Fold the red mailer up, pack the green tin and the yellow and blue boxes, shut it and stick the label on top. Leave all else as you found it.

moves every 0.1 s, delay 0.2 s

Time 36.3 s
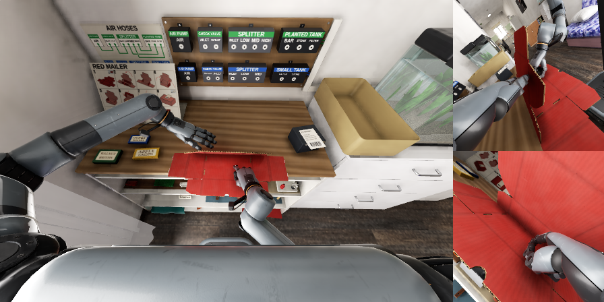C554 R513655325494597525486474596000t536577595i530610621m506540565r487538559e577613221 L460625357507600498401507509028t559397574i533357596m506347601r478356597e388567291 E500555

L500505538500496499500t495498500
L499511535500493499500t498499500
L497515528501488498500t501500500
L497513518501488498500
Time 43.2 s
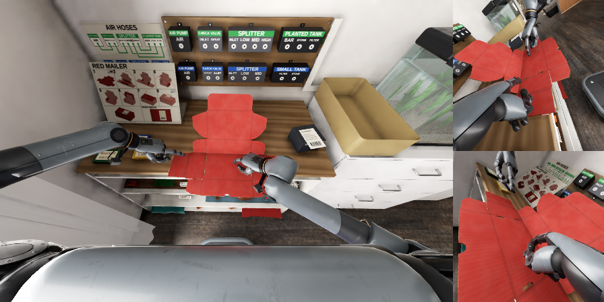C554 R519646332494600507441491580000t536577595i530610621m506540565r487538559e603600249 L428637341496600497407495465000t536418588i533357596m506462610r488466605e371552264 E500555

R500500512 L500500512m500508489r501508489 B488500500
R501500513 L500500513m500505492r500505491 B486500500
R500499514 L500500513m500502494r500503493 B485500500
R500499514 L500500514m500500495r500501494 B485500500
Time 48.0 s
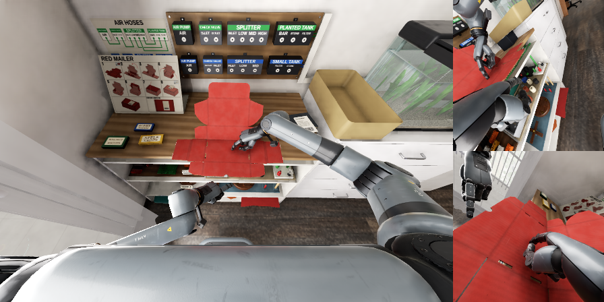C554 R523651366500600500402500519000t536577595i530615618m506540565r487538559e593585292 L484666309502600503429504430000t534418588i533357596m506459564r487463559e392601243 E500555

Ri499493503
Ri499492503
Ri499491504 L498501505
hold
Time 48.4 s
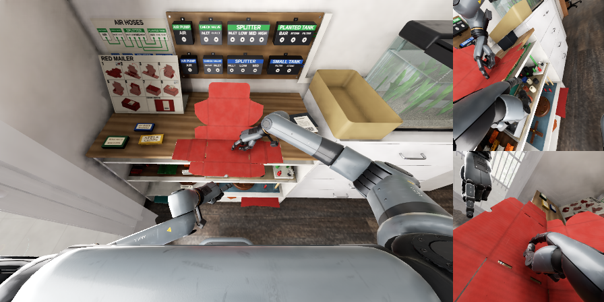C554 R523651366500600500402500519000t536577595i530614618m506540565r487538559e593585292 L484666309502600503429504430000t534418588i533357596m506459564r487463559e392601243 E500555

R501516498i499491504
Ri499489504
R501517498i499488504
L500501503
R504517498i499487505 L503502511
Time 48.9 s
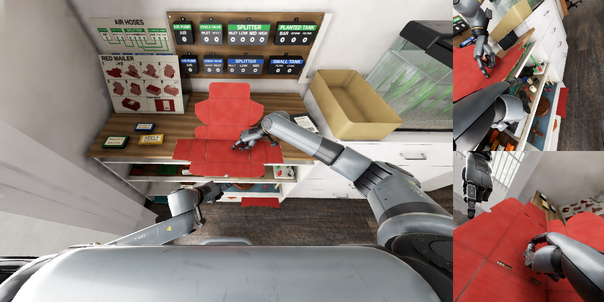C554 R523651366500600500402500519000t536577595i530613619m506540565r487538559e594585292 L484666309502600503429504430000t534418588i533357596m506459564r487463559e392601244 E500555

R506517497 L507504521
R506517497i499486505 L508502523
Ri499486505 L506499518
R504516497 L503490511499501500500
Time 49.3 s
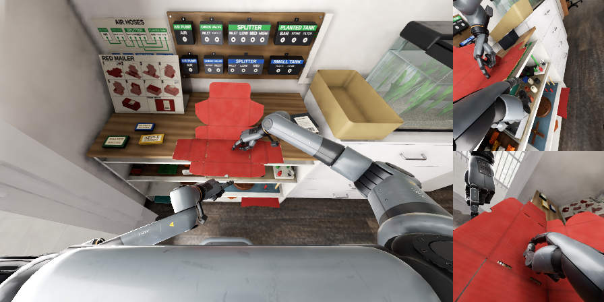C554 R524651365500600500402500519000t536577595i530615619m506540565r487538559e595585291 L486667314502600503429504430000t534418588i533357596m506459564r487463559e395603249 E500555

Ri498484506 L500481506499503501500
Ri498483506 L497476506499504501500
Ri498482506 L496475508499504501500i500499499
L496474512499504501500i500497497
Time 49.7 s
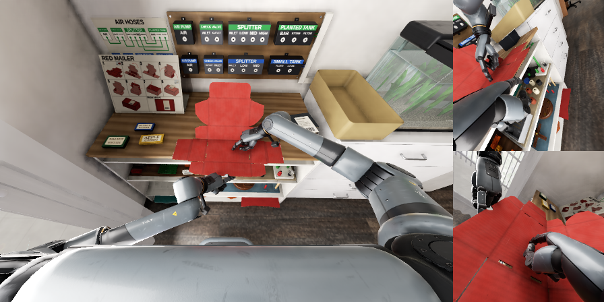C554 R525651365500600500402500520000t536577595i530615619m506540565r487538559e595585291 L487661318501600502427502432000t534418588i533358597m506459564r487463559e393601255 E500555

Ri498481506 L497474516498504501500i501496495
Ri498480506 L498476520498504501500i501495494
Ri498479506 L499478522498505501500i501495493
Ri498478506 L500479525497505502500
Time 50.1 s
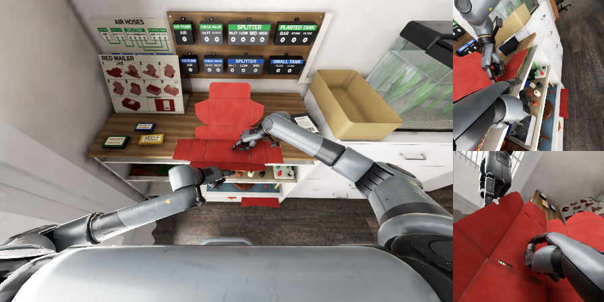C554 R524651365500600500402500520000t536577595i530615619m506540565r487538559e595585291 L485651322498600500422499437000t534418588i533358597m506459564r487463559e390595264 E500555

Ri498477506 L500480529497505503500
Ri498476506 L500483531496506504500i500499497
Ri497475506 L500487533496506505500i500499498
Ri497474506 L499492534496506506500i500499499
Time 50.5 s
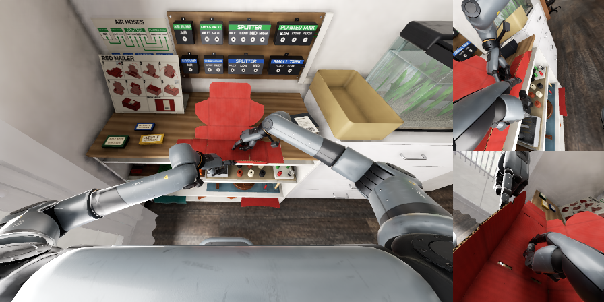C554 R524651365500600500402500520000t536577595i530614619m506540565r487538559e595585291 L485643332493600496417492445000t534418588i533357596m506459564r487463559e392589278 E500555

L499496534496505506500i500500501
Ri497474506 L500501533497505506500i500502503
Ri497473506 L500505531497505506500i500502504
L500506521498502504500e511493516
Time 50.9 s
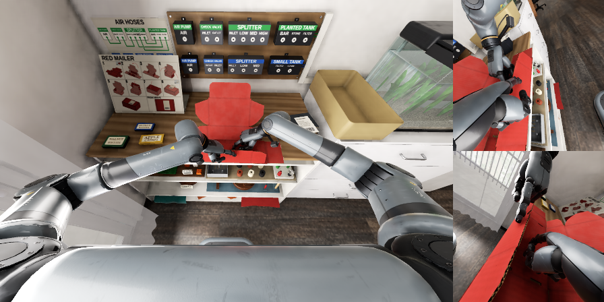C554 R524651366500600500402500520000t536577595i530613619m506540565r487538559e595585291 L484640344483598491413481455000t534418588i533358597m506459564r487463559e399585291 E500555

Ri497472506 L499504511i500499500e504496507
L498503507500498501500i500496495
Ri497471506 Li501496494
Li501496494
